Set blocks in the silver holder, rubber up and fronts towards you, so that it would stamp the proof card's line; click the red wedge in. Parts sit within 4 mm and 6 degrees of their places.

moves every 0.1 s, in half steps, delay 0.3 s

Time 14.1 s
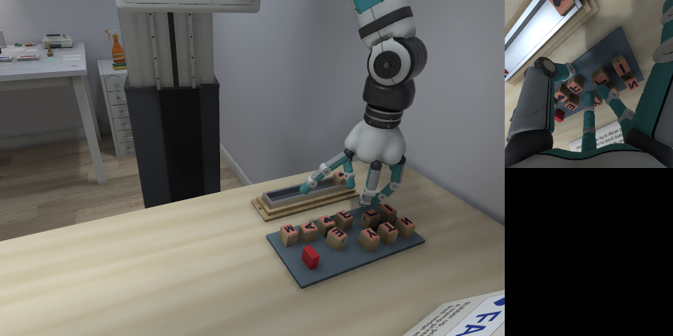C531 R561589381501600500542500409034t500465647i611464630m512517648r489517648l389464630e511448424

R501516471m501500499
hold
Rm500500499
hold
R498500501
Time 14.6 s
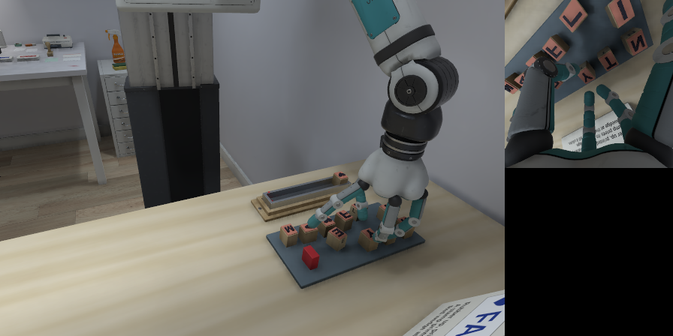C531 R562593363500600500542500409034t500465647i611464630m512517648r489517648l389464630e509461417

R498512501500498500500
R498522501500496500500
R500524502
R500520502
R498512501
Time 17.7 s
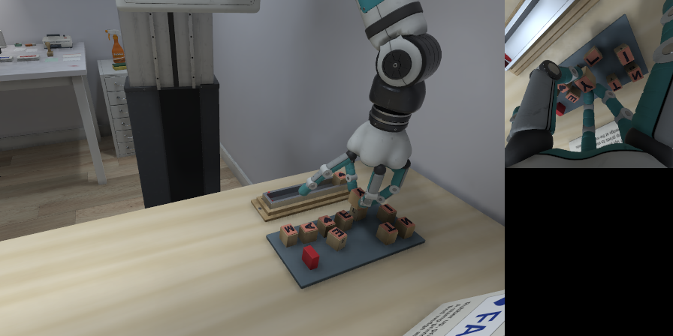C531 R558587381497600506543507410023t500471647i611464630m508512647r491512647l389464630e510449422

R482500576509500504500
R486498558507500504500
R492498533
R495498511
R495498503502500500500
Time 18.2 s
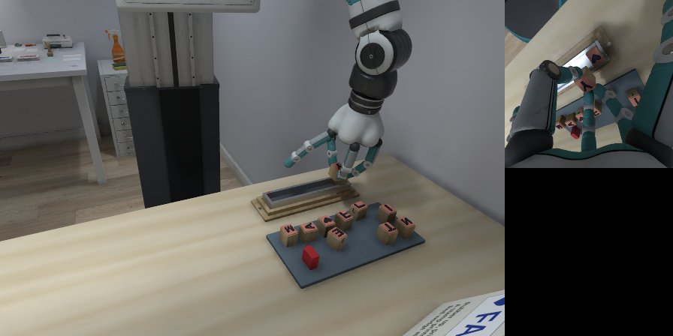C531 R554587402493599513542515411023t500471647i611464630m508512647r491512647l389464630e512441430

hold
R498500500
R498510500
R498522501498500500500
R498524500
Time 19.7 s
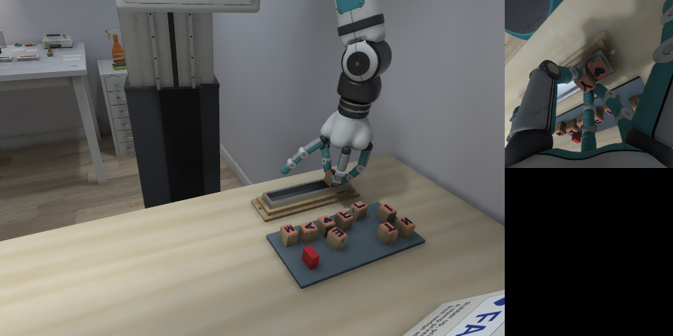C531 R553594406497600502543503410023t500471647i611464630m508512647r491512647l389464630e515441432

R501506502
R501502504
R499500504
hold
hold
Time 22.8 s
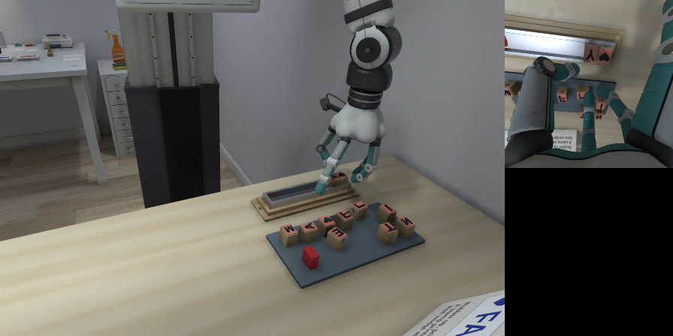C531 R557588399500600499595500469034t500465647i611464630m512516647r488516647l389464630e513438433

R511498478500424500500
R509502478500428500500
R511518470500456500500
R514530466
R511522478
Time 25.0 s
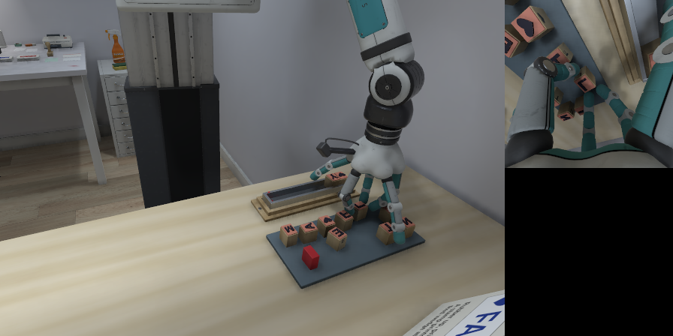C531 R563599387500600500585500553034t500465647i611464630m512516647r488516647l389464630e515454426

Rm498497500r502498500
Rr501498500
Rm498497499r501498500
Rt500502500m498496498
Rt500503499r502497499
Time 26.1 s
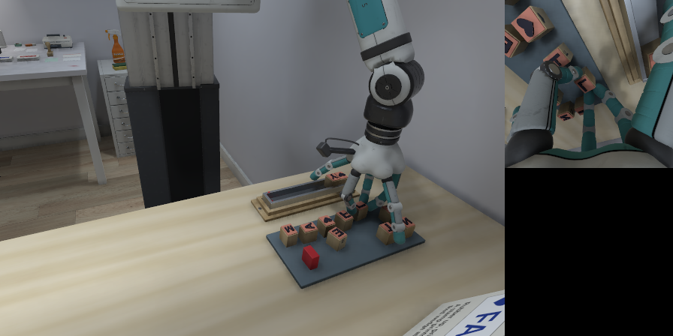C531 R563599387500600500585500553023t500471647i611464630m508512647r492512647l389464630e515454426

R487448513501540504500
R484472517503558507500
R481490518504570509500
R481496520502576509500
R478496522502578509500
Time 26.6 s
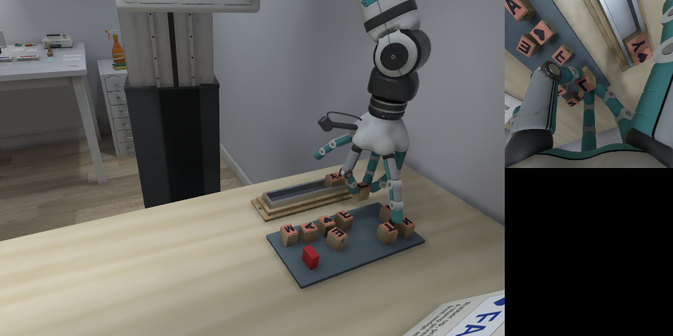C531 R562586389499600500592501540023t500472647i611464630m509513647r492512647l389464630e513444428

R478498522504578509500
R479498520504576509500
R479498520502576509500
R478498522502578509500
R479498520503578507500
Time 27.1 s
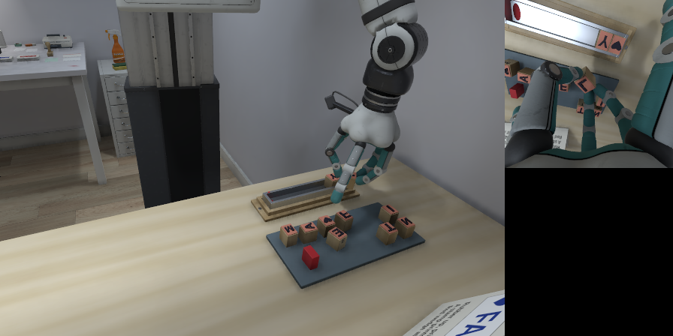C531 R557585394492600507595509470023t500472647i611464630m509513647r492512647l389464630e512442429

R479500518503572507500
R471506526503548505500
R467512533501522502500
R476508525
hold
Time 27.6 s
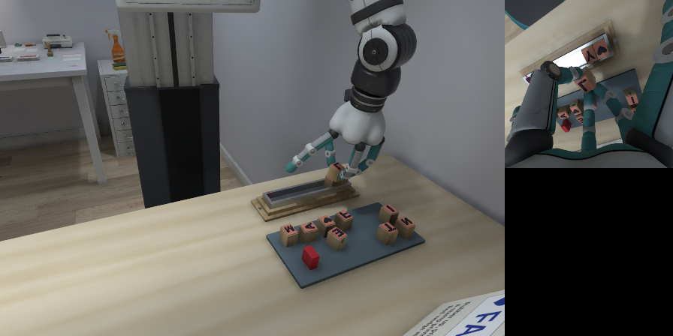C531 R552585399492599515551516416023t500472647i611464630m509513647r492512647l389464630e511440428

R498498501500500500500
hold
hold
R498510501
R498524501498502501500
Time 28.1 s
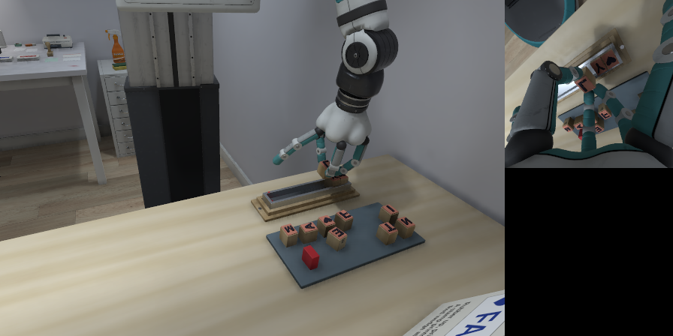C531 R548587404493598516542517411023t500472647i611464630m509513647r492512647l389464630e510439429

R498526501
R500518500
R500510498
R499504498497500497500
R498498500491500496500
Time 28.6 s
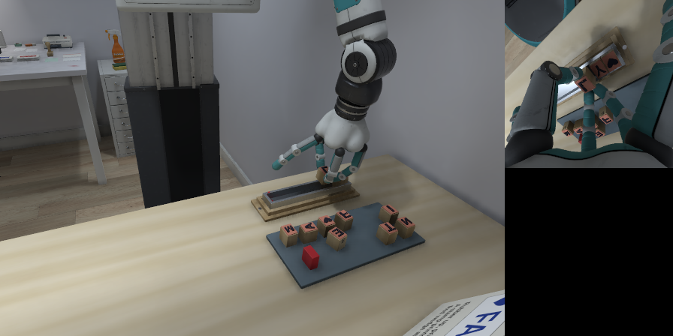C531 R548591404492599515541517410023t500472647i611464630m509513647r492512647l389464630e512442428

R497498503485500492500
R496500507480500491500
R494504509478500491500t500499500m499499499r500499499
R498508508t500499499m499498498
R499512504t500500499m498497498r499498499
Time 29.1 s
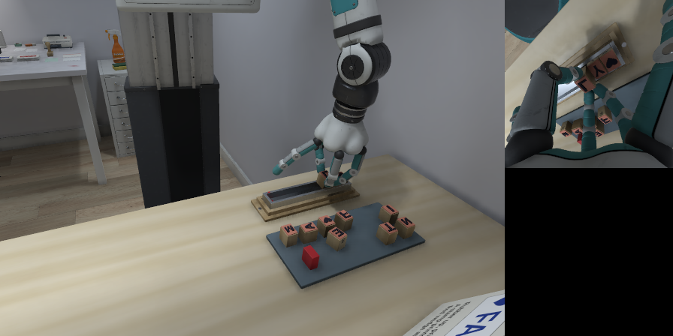C531 R548593403495599509541510409023t500472647i611464630m509512647r492512647l389464630e512442429

R501510502t500502499
R501506504t500504498m499497499r499498499
R501502504t500507498r500498499
hold
hold
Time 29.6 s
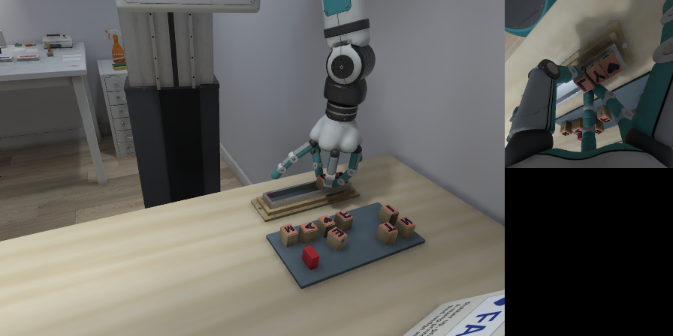C531 R548596404499600499541500409023t500470647i611464630m508511646r491511647l389464630e513441431

R498498501t500500501m501500500r502499500
Rt500495500m502502500r499502500
Rt500496499
Rt500496499m502502500
Rt500496500m501502500r498502500
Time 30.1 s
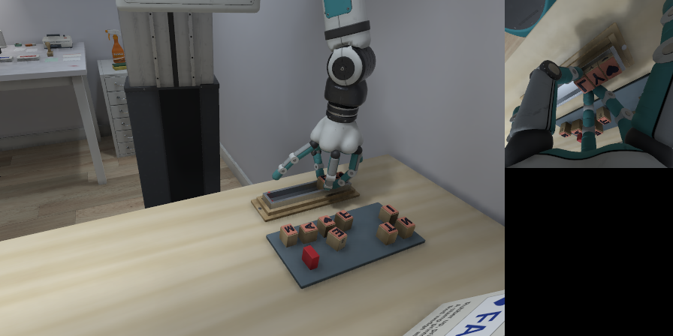C531 R548596405499600499541500409023t500471646i611464630m508512647r491512647l389464630e514441431

Rt500498501m502502500
Rt500499500r498502500
Rm502502500
hold
Rr500501500
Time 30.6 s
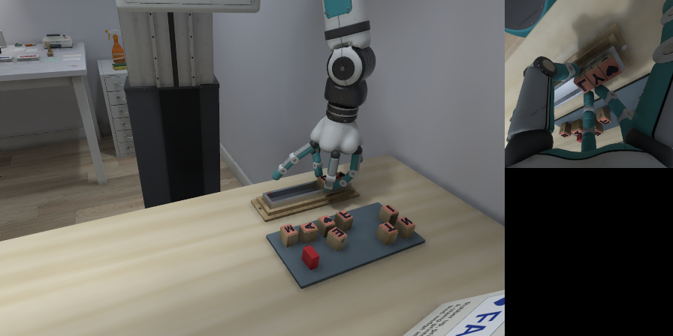C531 R548597405499600499541500409032t500465647i611464630m510515646r489515647l389464630e514441431

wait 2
R498476501
R502458499
R525460479
R551476459
R566488446
R573496443500498498500
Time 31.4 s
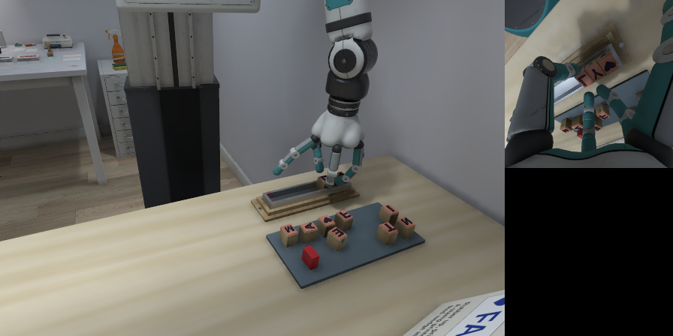C531 R549592404499600499541500409034t500465646i611464630m512517646r488516647l389464630e513438432

R573498443
R568500446
R556510454
R541520465
R523516483
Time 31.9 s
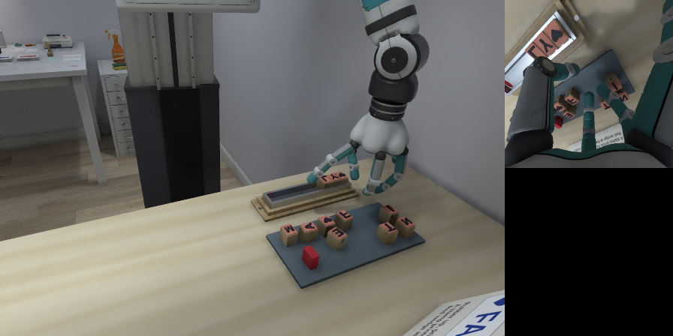C531 R567589390500600500542500409035t500465646i611464630m512517646r488516647l389464630e515447429

hold
hold
hold
R500512500500498500500
R500524500500496500500
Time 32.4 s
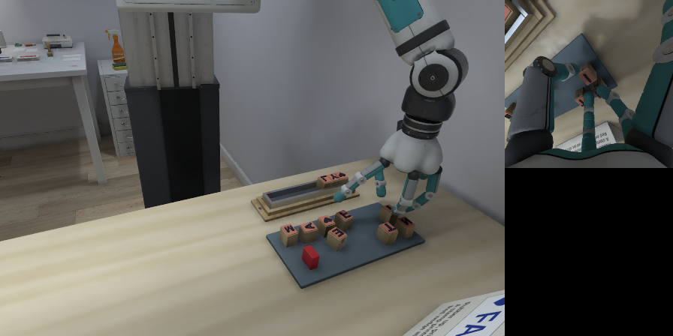C531 R577593383500600500542500409035t500465646i611464630m512517646r488516647l389464630e518459428

R497518503
R497504503
R496498507
R494498509
R493496511
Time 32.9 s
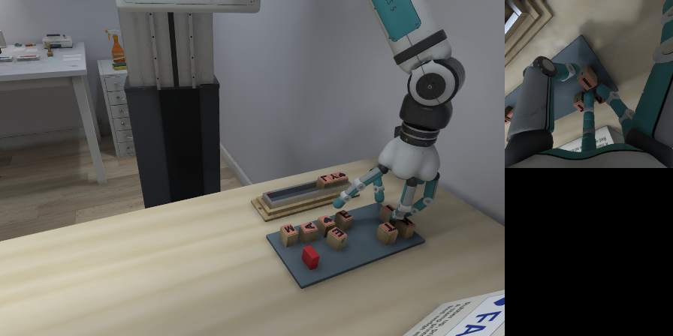C531 R577596383500600500544500410034t500465646i611464630m512517646r488516647l389464630e518463427

R493498511
R497500503
R501502496
R499506494
R499510498
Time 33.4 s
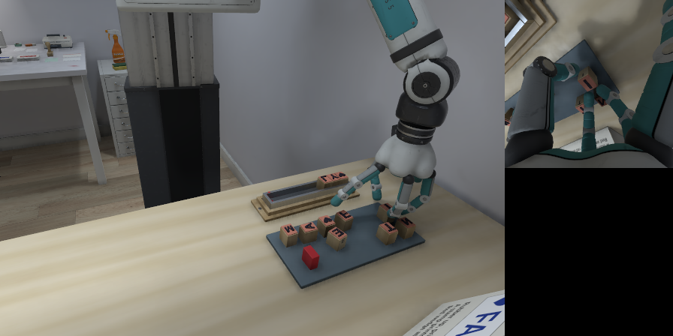C531 R576596385500600500544500410035t500465646i611464630m512517646r488516647l389464630e518461428

R498506501
hold
hold
hold
Rt500503501m499498500r501498500
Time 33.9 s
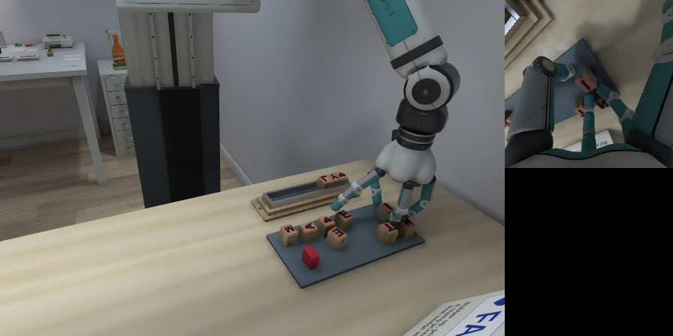C531 R576599384500600500544500410035t500465646i611464630m512517646r488516647l389464630e518464427

hold
Rt500504501
Rt500505500m498498500r501498500
Rr502498500
Rm498498500
Rm499498500r502498500
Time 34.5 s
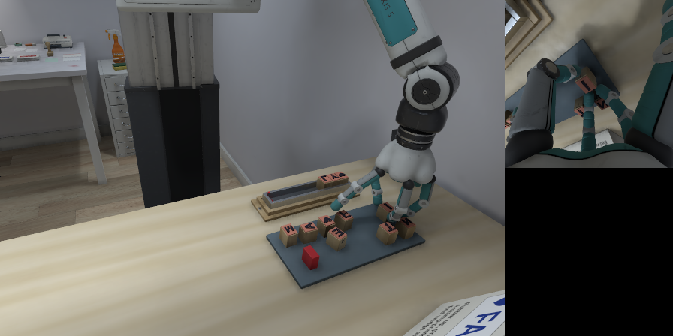C531 R576599384500600500544500410030t500468647i611464630m511515647r489515647l389464630e518464428

Rt500501499m499498500
Rm499498500r501498500
Rt500500499m499498500r501497500
Rt500501499m499497500
Rr501496499
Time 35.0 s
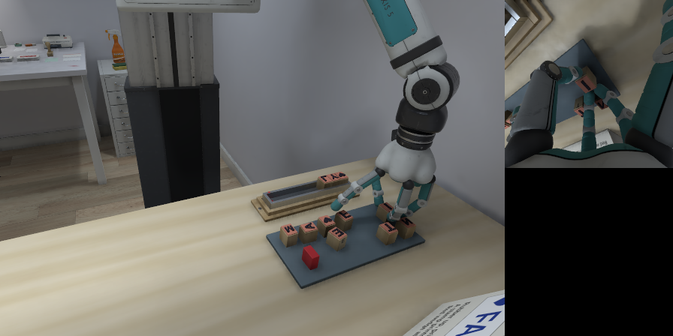C531 R576599384500600500544500410025t500471647i611464630m509513647r491513647l389464630e518464428

R498492501t500504498m499496498
R498466501t500505498m499497498r499499499
R493440504t500507498m499498499r498501500
R469440517504500501500
R439458531509500504500
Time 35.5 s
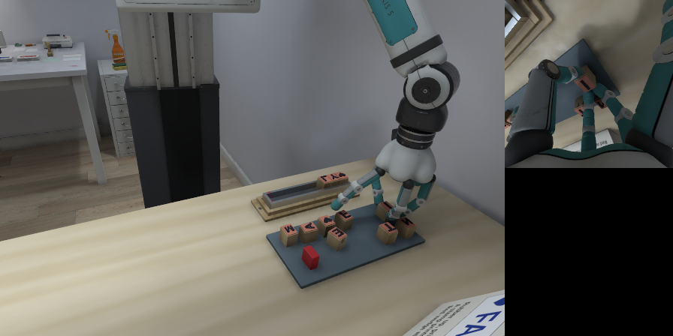C531 R576598384500600500544500410023t500470646i611464630m509511647r491511648l389464630e518463428

R421478539511502507500
R414492543511502507500
R411500545513500505500
R411500545513500505500
R423500539511502507500
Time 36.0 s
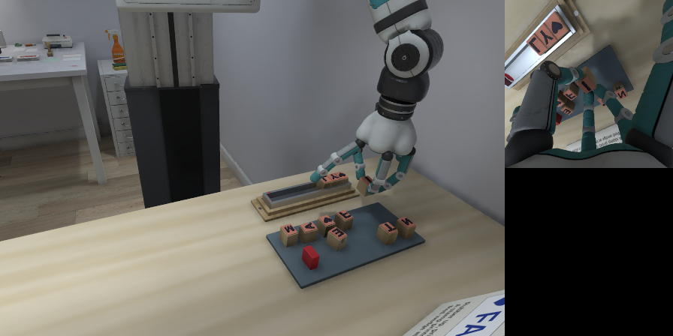C531 R563587391497600505543506410024t500473646i611464630m508513648r490514648l389464630e514447428

R439498533509502506500
R465498518
R486498505
hold
hold
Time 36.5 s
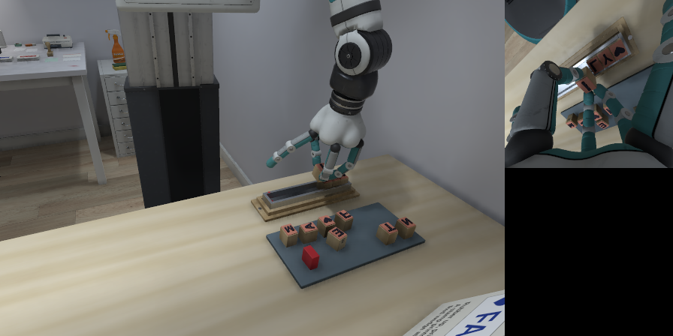C531 R543587401493599515542517411024t500473646i611464630m508513648r490514648l389464630e509438427

R495510503495498495500
R494524507490498491500
R495526505
R498520501497500497500
R499510498
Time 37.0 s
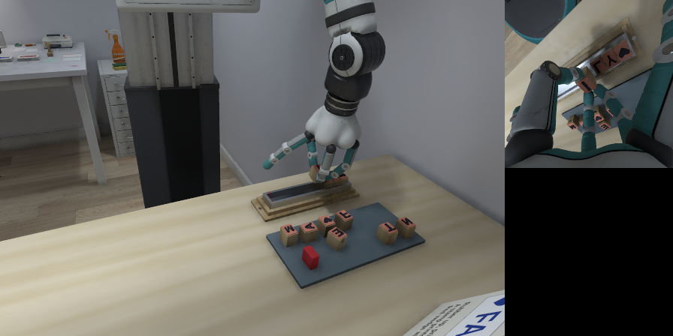C531 R542589401495599513543514411024t500473646i611464630m508513648r490514648l389464630e508438427

R499502498497500497500
R498498500491500496500
R497498503485500492500
R496502507480500491500
R494504509478500491500t500498501m500498499r503497498
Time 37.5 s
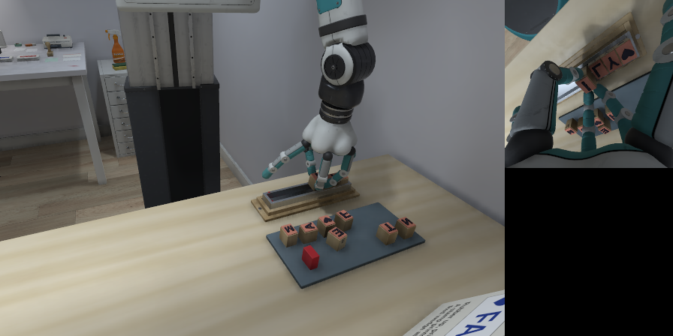C531 R543593401497600509543509410024t500473646i611464630m508513648r490514648l389464630e509440426

R498508508t500497501m501498499r504496498
R501512504497500497500m502498500
R501512502m502498499r503496497
R501506504t500503499r502497498
R499502504t500505498m500499499r500498499
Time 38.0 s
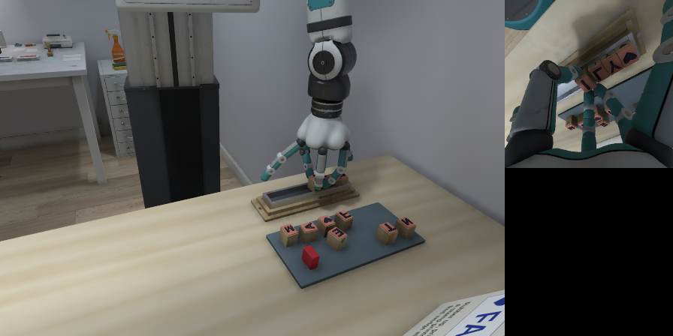C531 R542595402504600494543493410024t500470647i611464630m509512647r492512647l389464630e510437430

hold
hold
Rt500502500m498499500r498500501
Rt500496500m501502500r498501500
Rt500496499r498501500
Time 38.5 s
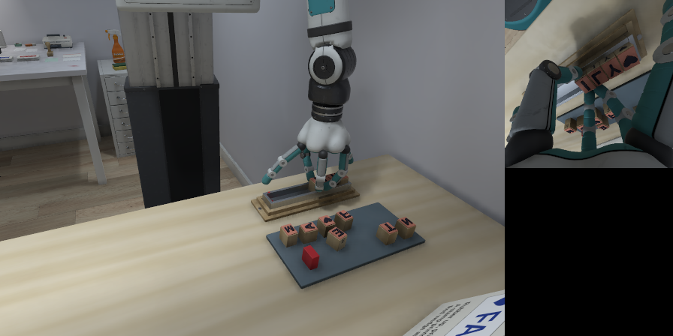C531 R543597402504600494543493410023t500471647i611464630m510512647r493512646l389464630e511439429

Rm502501500r498502500
Rt500495500m502501500
Rt500497501m502502500r499502500
Rr499502500
Rr499502500
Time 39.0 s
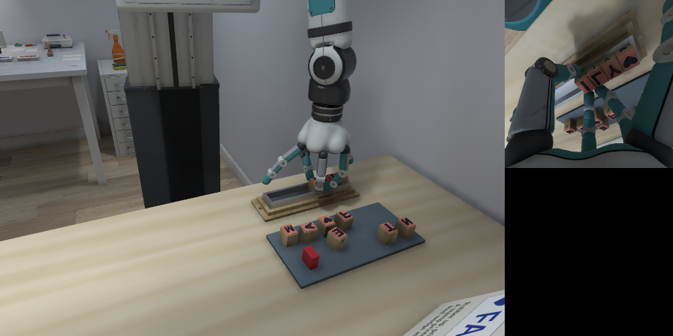C531 R543597402504600494543493410029t500467646i611464630m510514647r491514647l389464630e511439429

Rt500501500r498502500
Rr499501500
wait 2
R498472501
R495450495
R479458460502500500500
R461480423503502503500
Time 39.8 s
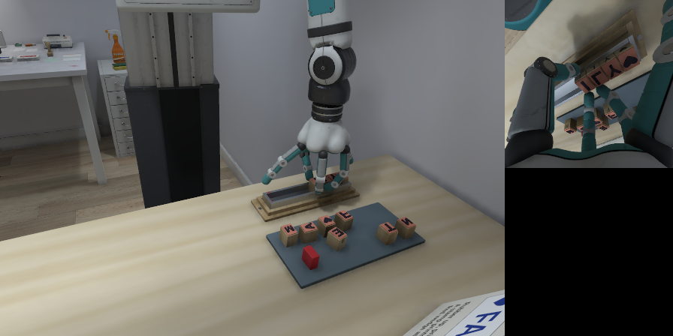C531 R543597402504600494543493410034t500465647i611464630m512516647r489516647l389464630e511439429

R453494404505502503500
R453498403505502503500
R453498403503502503500
R454498407503502503500
R459512420
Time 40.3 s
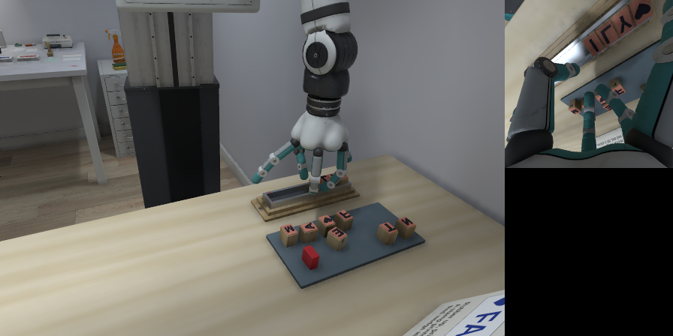C531 R536589388503600497542496410034t500465647i611464630m512516647r489516647l389464630e503435423

R469522439500500502500
R483516469
hold
R498498501
hold
